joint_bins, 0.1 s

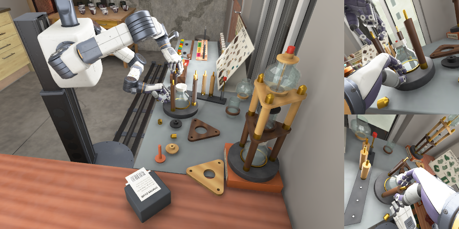R joints 114 5 -113 94 88 -96 136, 531 -17 189, 0 -1 -100, 61 -80 1, 29, tips 16 25 124, 24 68 125, 6 68 125, -10 42 58, -22 41 52. L joints 45 15 -91 114 -29 -93 101, 480 -66 47, 59 -22 -77, -81 -13 -58, 4, tips 15 -38 123, 24 -56 126, 6 -56 125, -10 -40 66, -22 -39 60. Torso joints 634. Base. Camera 425 -1056 710, 7 79 -61, 100 -9 0

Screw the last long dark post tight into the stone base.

128 141 129 143 111 147 98 78 128 128 128 128 129 128 128 128 128 128 128 129 128 127 129 128 128 128 128 128 128 128 55 128 128 128 128 128 128 128 128 128 128 128 128 128 128 128 128 128 128 128
